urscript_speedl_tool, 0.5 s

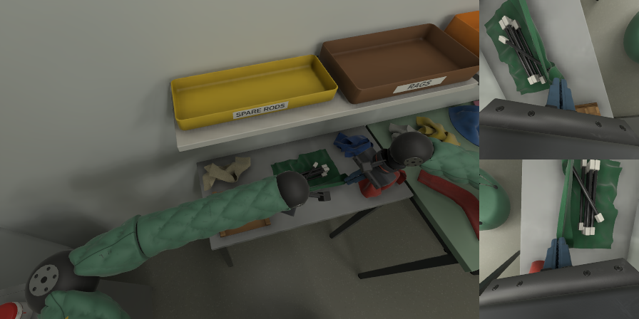R 347 676 332, -36 93 5, -51 -24 83, 2. L 151 682 273, 22 94 28, -34 34 -88, 2. Base. Camera 748, -2 85 52, 100 3 0

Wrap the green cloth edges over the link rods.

speedl(in_tool([0.008, -0.035, 0.008, 0.10, -0.09, -0.50]), a=5) # right
rq_move(246) # right
speedl(in_tool([0.010, 0.021, 0.011, -0.13, -0.03, 0.65]), a=5) # left
rq_move(255) # left
set_base([0.000, 0.000, 0.000])
